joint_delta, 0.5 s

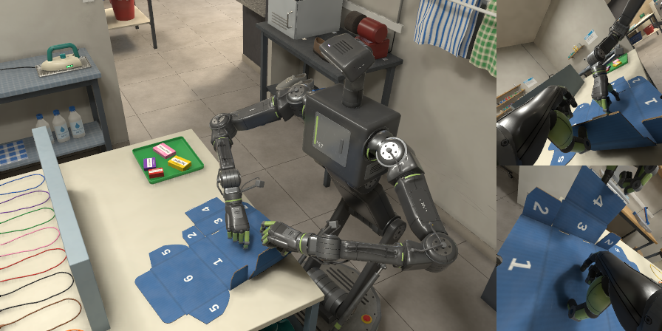R joints 61 38 -81 104 69 -50 -5, 436 -44 11, 0 0 -100, 37 93 0, 41, tips 15 8 117, 15 85 119, 6 43 75, -10 40 66, -22 39 59. L joints 42 61 -51 110 118 -37 -53, 447 121 143, 18 -51 -84, -30 79 -54, 27, tips 16 -18 106, 16 -76 108, 6 -44 74, -10 -40 66, -22 -39 60. Torso joints 457. Base. Camera 1084 892 1180, -47 -65 -60, -81 59 0

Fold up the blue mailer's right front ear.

R515584532577582484439487t500510496i500495501m500500499r500500499l500500500 L624524475530382382699513t499509510i499491510m500500500r500500500l500500500 B500500500
